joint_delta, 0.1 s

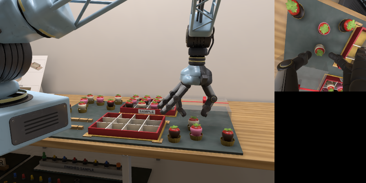R joints 68 60 67 106 -63 63 -101, 649 -252 85, -2 2 -100, -57 82 3, 55, tips 0 -40 176, 30 117 163, 0 38 178, -30 124 158. Torso joints 549. Camera -206 -567 353, 81 54 -21, 55 -83 -2

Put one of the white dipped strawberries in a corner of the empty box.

R499501498500498498501498t500501500i500507493m500498500r500500501
